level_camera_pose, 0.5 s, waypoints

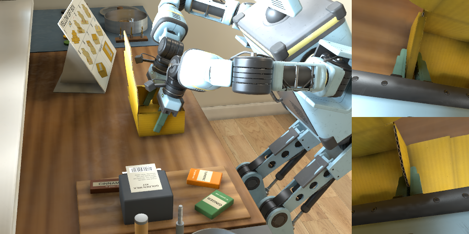R -85 806 1581, -39 92 -10, -22 1 97, 3. L -41 791 1379, -37 93 -6, -19 -1 98, 16. Base. Camera 823, 1 48 88, 100 -2 0
R479701645461592490478501597003 L490698595463593494481499598016 B500500500

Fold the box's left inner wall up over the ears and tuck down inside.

R479705645461592491477499597000 L489698594463593493481500598006
